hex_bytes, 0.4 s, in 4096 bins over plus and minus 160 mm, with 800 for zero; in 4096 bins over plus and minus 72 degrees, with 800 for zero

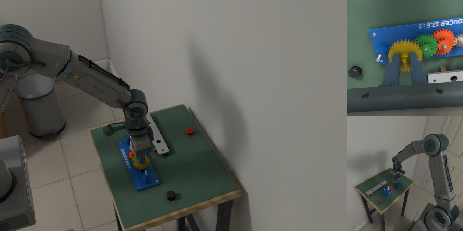R -125 938 864, 0 100 0, -33 0 94, 15. Base. Camera 1014, -1 66 75, 100 2 0

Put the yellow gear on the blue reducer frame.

804800826800800800FFF800800800
